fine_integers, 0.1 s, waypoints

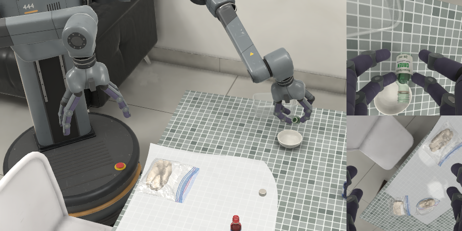R 670 17 358, 0 0 -100, 0 100 0, 151, tips 22 -87 176, 22 87 176, -22 87 176, -22 -87 176. L 596 733 70, -4 33 -94, 59 77 25, 45, tips 22 32 176, 22 -32 176, -22 -22 174, -22 22 174. Camera 1962 -198 1325, -75 26 -61, 37 93 -6
67018,1730,35849,-2,-31414,15,15130,2211,-8740,17601,2211,8719,17607,-2211,8719,17607,-2211,-8719,17607,59575,73290,7010,-9083,-28206,-4663,4531,2211,3223,17604,2211,-3228,17579,-2211,-2235,17405,-2211,2228,17402

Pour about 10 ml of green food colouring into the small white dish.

66992,1683,35875,3,-31415,15,15130,2211,-8739,17601,2211,8718,17607,-2211,8718,17607,-2211,-8718,17607,59635,73137,7133,-9047,-28239,-4645,4545,2211,3244,17609,2211,-3263,17556,-2211,-682,16827,-2211,682,16827
